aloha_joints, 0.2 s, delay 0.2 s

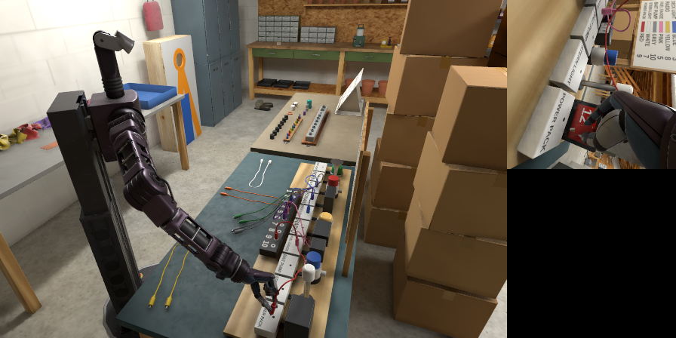R joints 20 84 -71 65 -49 -20 99, 364 -692 91, 13 -78 -62, 99 17 0, 3, tips 10 26 104, 15 46 106, 5 38 53, -9 36 47, -18 35 43. Torso joints 743. Base. Camera 136 -1191 838, 29 82 -50, 94 -35 -2
[0.351, 1.462, -1.240, 1.141, -0.858, -0.342, 1.729, 0.04, 0.010, 0.026, 0.104, 0.015, 0.046, 0.106, 0.005, 0.038, 0.053, -0.009, 0.036, 0.047, -0.018, 0.035, 0.043, 0.743, 0.000, 0.000, 0.000]

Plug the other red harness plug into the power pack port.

[0.267, 1.437, -1.212, 1.106, -1.122, -0.490, 2.099, 0.00, 0.014, 0.043, 0.099, 0.017, 0.028, 0.098, 0.005, 0.038, 0.053, -0.009, 0.036, 0.047, -0.018, 0.035, 0.043, 0.743, 0.000, 0.000, -0.001]
